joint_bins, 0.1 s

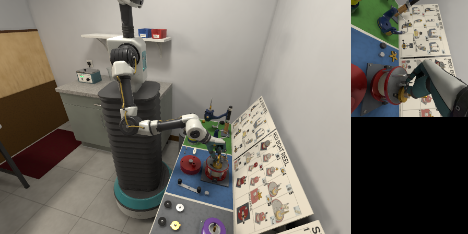R joints 6 28 98 34 -57 -47, 515 -379 112, 34 -33 -88, 75 66 4, 1, tips 14 34 124, 16 55 126, 7 44 68, -10 41 61, -21 40 55. Torso joints 425. Base. Camera 334 -1015 712, -6 86 -51, 100 8 2

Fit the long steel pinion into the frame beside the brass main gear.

128 128 128 128 128 128 14 128 126 128 127 130 128 128 128 128 128 128 128 128 128 128 128 128 128 128
